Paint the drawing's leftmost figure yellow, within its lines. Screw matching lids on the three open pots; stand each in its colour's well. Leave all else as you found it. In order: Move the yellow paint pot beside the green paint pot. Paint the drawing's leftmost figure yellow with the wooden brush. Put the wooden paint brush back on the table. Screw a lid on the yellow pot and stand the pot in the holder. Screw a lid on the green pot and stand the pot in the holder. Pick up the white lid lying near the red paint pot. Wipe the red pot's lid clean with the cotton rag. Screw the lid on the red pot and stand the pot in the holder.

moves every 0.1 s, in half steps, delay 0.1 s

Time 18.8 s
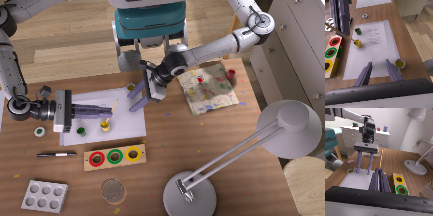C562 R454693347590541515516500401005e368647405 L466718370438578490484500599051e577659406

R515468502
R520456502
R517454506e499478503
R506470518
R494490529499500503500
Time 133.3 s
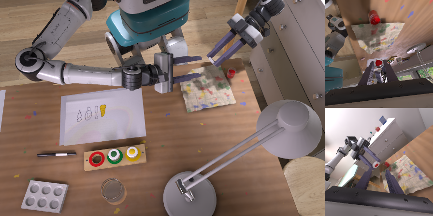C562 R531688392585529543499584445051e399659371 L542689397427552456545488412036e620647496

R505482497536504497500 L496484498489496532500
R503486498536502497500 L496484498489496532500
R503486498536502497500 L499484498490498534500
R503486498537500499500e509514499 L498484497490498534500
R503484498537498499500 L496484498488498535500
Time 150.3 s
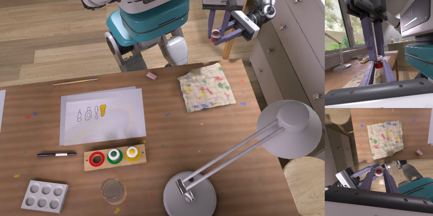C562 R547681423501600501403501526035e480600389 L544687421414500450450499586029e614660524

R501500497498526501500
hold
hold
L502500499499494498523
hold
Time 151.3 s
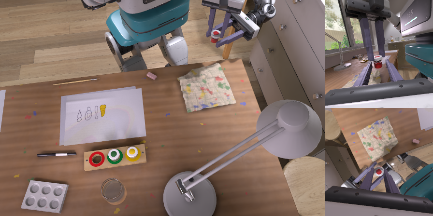C562 R547681423500600500407500537035e481599390 L544687421414500448448500586051e614660525

L500500500
hold
hold
R479504480501488502500 L519500512
R454508458501474502500 L539500523
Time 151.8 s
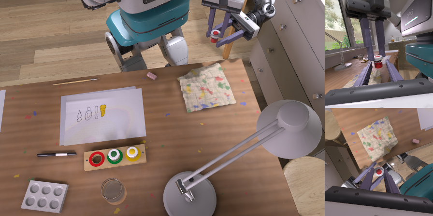C562 R545682421500600500406500534035e479599389 L546687422415500448448500585051e614659526

R435510441500470500500 L556502532
R425512433500470500500 L566500540
R420512429499472503500 L570500542
R419512427499472503500e413514459 L569500541
R422512428498470501500e409516464 L557500533
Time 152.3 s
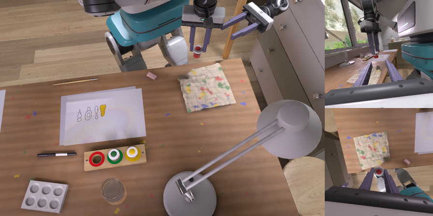C562 R525685403500600500400500506035e457602374 L563687433415500448448500585051e612651533

R422512428498470501500e408524467 L540500525
R420514429499472503500e409530473 L519500512
R420514429501472502500e407532481
R423512430500470500500 L500500500
R423512430498470501500
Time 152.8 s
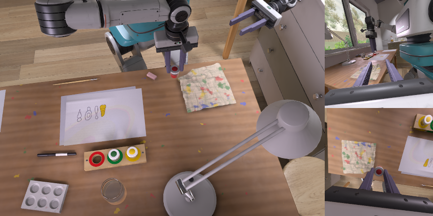C562 R504688383501600501402501478035e430611368 L569687436415500448448500585051e611649534

R420514429498472501500
R422512428498472501500
R420512429499470503500
R420512429499470503500
R422512428498470501500e433532521
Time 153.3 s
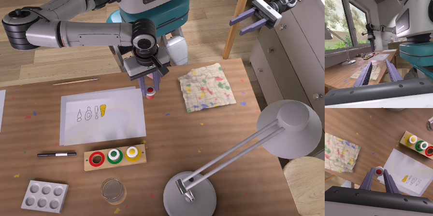C562 R482692363500600501412500452035e407623370 L569687436415500448448500585051e611649534

R422512428498470501500e440528524
R422512428498470501500e447528525
R422514428498470501500
R420512429498470501500
R423512430498470501500
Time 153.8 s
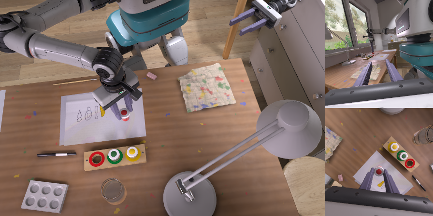C562 R460695343501600500429501430035e392631376 L569687436415500448448500585051e611649534

R423512430498472501500
R422514428499472503500
R422512428498470501500
R424512431498470501500e495504503
R435510441498470501500e500498500
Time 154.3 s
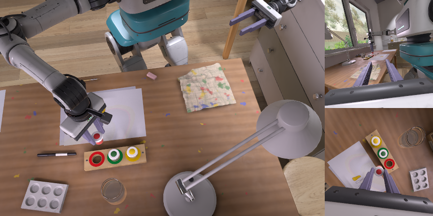C562 R439699324500600500450501413035e388635379 L569687436415500448448500585051e611649534

R452508454498472501500
R473504474498482501500
hold
hold
hold
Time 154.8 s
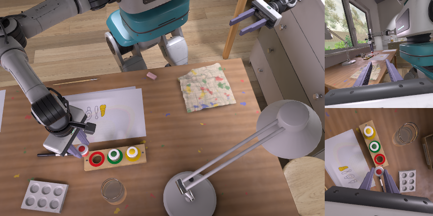C562 R432700318500600500463500407035e388635379 L569687436415500448448500585051e611649534

hold
R518504494
R535508488
R540516485
R536524486
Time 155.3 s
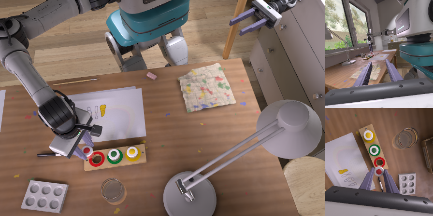C562 R438702316500600500463500407035e392634375 L569687436415500448448500585051e611649534

R520526490
R507522496
R500516500
R501512502
R500510500
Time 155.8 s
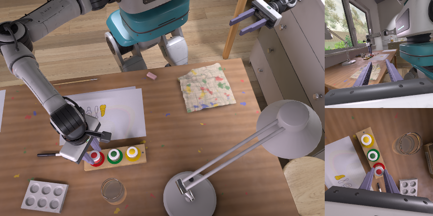C562 R441707315500600500463500407035e394635374 L569687436415500448448500585051e611649534

R500508500
hold
hold
hold
R500506500
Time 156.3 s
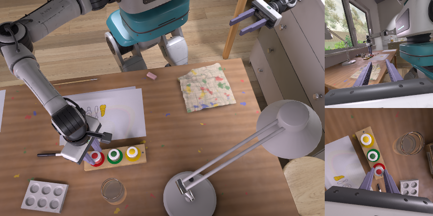C562 R441708315500600500463500407035e394635374 L569687436415500448448500585051e611649534

R500512500
R498514501
R498508501
R500504500
hold
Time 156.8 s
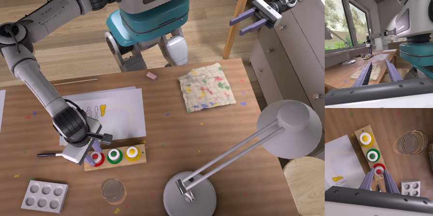C562 R440711315500600500463500407035e394636374 L569687436415500448448500585051e611649534

hold
R499500498500500500516
hold
hold
hold
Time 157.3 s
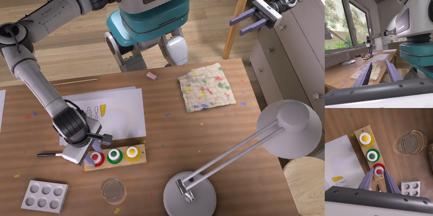C562 R440711314500600500463500407051e394636374 L569687436415500448448500585051e611649534

hold
hold
hold
hold
R499472503
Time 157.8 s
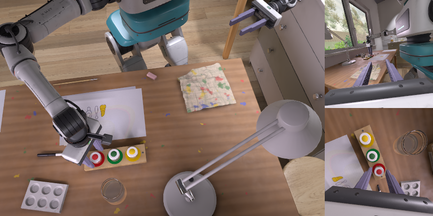C562 R440711314500600500463500407051e394636374 L569687436415500448448500585051e611649534

R496440509
R486424527
R475422543
R471436545
R477454539
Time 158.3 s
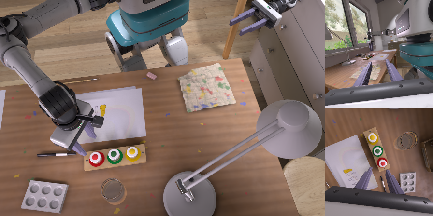C562 R436693322500600499463499407051e387635380 L569687436415500448448500585051e611649534

R488478523
R495494508
hold
hold
hold
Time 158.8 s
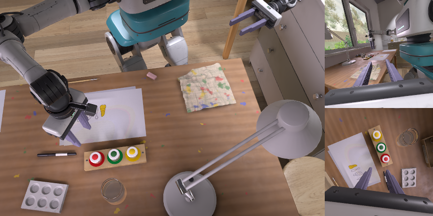C562 R434690325500600500463500407051e385635381 L569687436415500448448500585051e611649534

hold
hold
hold
hold
hold
